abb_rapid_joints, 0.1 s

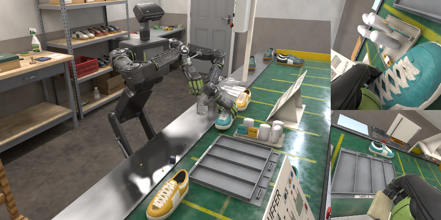R joints 90 24 -76 109 57 -103 93, 490 -46 310, 1 7 -100, 97 -25 -1, 49, tips 15 15 124, 21 79 125, 4 79 125, -13 73 121, -27 76 109. L joints 78 39 -110 102 33 -85 86, 499 260 64, -9 39 -92, -96 -27 -2, 75, tips 15 0 125, 21 -91 126, 4 -90 125, -12 -90 122, -28 -86 109. Torso joints 426. Base. Camera 1360 -1074 837, -66 61 -43, 68 73 -1
T_ROB_R: MoveAbsJ [90.0,24.0,-76.3,109.0,56.8,-103.4,92.7], vmax, fine, tool0;
T_ROB_R: g_MoveTo 49.2;
T_ROB_R: Set_thumb [15.4,15.3,124.2];
T_ROB_R: Set_index [20.9,79.4,125.2];
T_ROB_R: Set_middle [3.9,79.4,125.0];
T_ROB_R: Set_ring [-12.5,73.0,121.2];
T_ROB_R: Set_little [-27.5,75.7,109.3];
T_ROB_L: MoveAbsJ [78.3,39.3,-110.2,101.7,33.4,-85.4,86.2], vmax, fine, tool0;
T_ROB_L: g_MoveTo 75.3;
T_ROB_L: Set_thumb [15.2,-0.4,124.5];
T_ROB_L: Set_index [21.0,-91.2,125.5];
T_ROB_L: Set_middle [4.1,-90.1,125.5];
T_ROB_L: Set_ring [-12.1,-89.9,121.6];
T_ROB_L: Set_little [-27.6,-86.1,109.5];
Set_torso [426.1];
Set_base [0.0,0.0,0.0];

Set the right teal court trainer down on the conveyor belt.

T_ROB_R: MoveAbsJ [89.9,24.0,-76.4,109.1,56.7,-103.4,92.8], vmax, fine, tool0;
T_ROB_R: g_MoveTo 34.5;
T_ROB_R: Set_thumb [16.9,39.3,119.2];
T_ROB_R: Set_index [20.7,66.3,123.2];
T_ROB_R: Set_middle [3.6,68.7,122.4];
T_ROB_R: Set_ring [-12.5,74.5,121.8];
T_ROB_R: Set_little [-27.4,75.6,109.3];
T_ROB_L: MoveAbsJ [76.6,38.6,-110.7,100.1,32.0,-84.3,87.1], vmax, fine, tool0;
T_ROB_L: g_MoveTo 60.4;
T_ROB_L: Set_thumb [14.6,-45.6,117.6];
T_ROB_L: Set_index [20.2,-65.4,124.4];
T_ROB_L: Set_middle [4.9,-74.7,123.4];
T_ROB_L: Set_ring [-12.4,-82.8,121.5];
T_ROB_L: Set_little [-27.6,-84.8,109.8];
Set_torso [427.4];
Set_base [0.1,0.1,0.0];
